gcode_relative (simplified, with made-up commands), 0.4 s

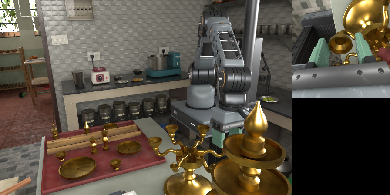R 283 458 187, 5 -2 -100, 100 7 5, 53. Base. Camera 727 946 528, -34 -89 -31, -93 37 -3

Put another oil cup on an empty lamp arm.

G91 G1 X8.1 Y-21.0 Z77.3 A-0.5 B-1.1 C2.0 S57.4
